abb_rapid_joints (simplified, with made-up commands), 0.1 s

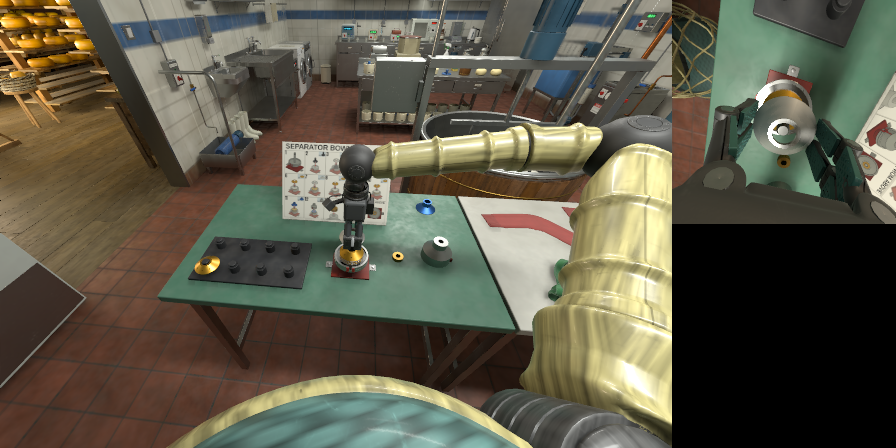R joints 113 55 67 125 99 80 -3, 599 -211 149, 0 0 -100, 93 -36 0, 73. Torso joints 598. Head -16 42. Camera 131 -24 653, 71 -20 -68, -28 -96 0
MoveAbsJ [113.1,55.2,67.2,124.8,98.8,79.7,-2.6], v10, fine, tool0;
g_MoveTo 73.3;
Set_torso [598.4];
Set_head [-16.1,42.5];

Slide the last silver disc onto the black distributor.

MoveAbsJ [112.9,55.1,67.0,124.8,98.5,79.5,-2.5], v10, fine, tool0;
g_MoveTo 65.7;
